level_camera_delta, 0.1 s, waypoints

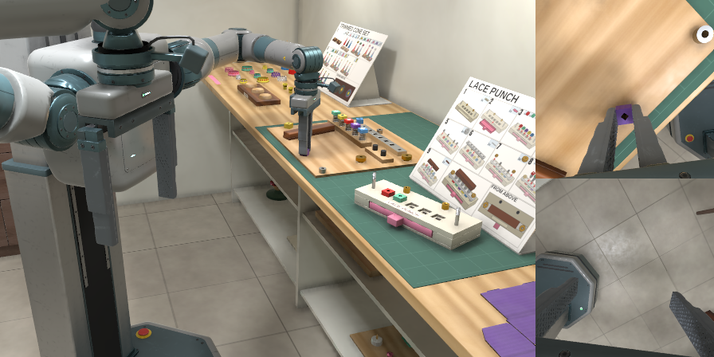R -162 310 634, 0 100 0, -35 0 -94, 128. L 109 553 1537, 0 100 1, -37 0 -93, 21. Base. Camera 1382, 0 39 92, 100 0 0

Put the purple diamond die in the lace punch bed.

R500500500500500500500 L501489497500501500479 B500499500
